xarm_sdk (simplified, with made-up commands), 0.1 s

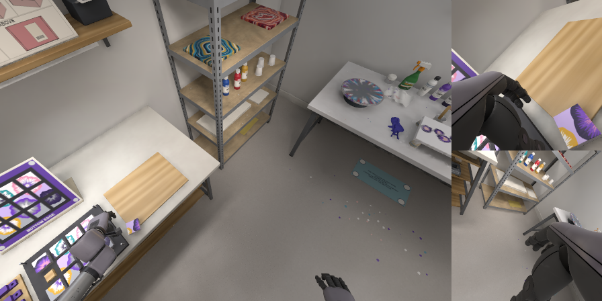R 213 -318 182, 0 -16 -99, 98 18 -3, 96, tips 15 -12 123, 26 105 124, 5 106 125, -16 106 122, -40 102 103. L 286 524 85, 0 1 -100, -73 -68 0, 65, tips 15 -7 124, 24 -87 125, 5 -87 125, -11 -40 66, -27 -38 59. Base. Camera 228 14 956, 52 11 -85, 21 -98 0
right.set_servo_cartesian([213.5, -318.4, 181.6, -178.3, 9.2, 100.7])
right.set_gripper_position(850)
right.move_thumb(15.1, -12.1, 123.1)
right.move_index(25.9, 105.4, 124.4)
right.move_middle(5.0, 106.4, 125.3)
right.move_ring(-16.1, 106.2, 121.7)
right.move_little(-39.7, 102.0, 103.2)
left.set_servo_cartesian([285.8, 523.8, 84.9, -179.8, 0.4, -47.0])
left.set_gripper_position(576)
left.move_thumb(14.7, -6.5, 124.5)
left.move_index(24.1, -86.5, 125.4)
left.move_middle(5.0, -86.7, 125.2)
left.move_ring(-11.3, -40.0, 65.8)
left.move_little(-27.1, -37.6, 59.4)
base.move(0.0, 0.0, 0.0)

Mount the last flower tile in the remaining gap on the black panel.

right.set_servo_cartesian([213.4, -318.6, 181.6, -178.3, 9.1, 100.7])
right.move_thumb(15.0, -12.0, 123.1)
right.move_ring(-16.1, 106.2, 121.8)
left.set_servo_cartesian([303.0, 481.3, 83.9, -180.1, 0.0, -51.0])
left.move_thumb(14.5, -6.0, 124.4)
left.move_index(23.7, -86.9, 125.4)
left.move_middle(5.0, -87.0, 125.3)
left.move_ring(-11.5, -40.2, 65.2)
left.move_little(-27.2, -37.8, 58.8)
base.move(0.2, 0.1, 0.0)
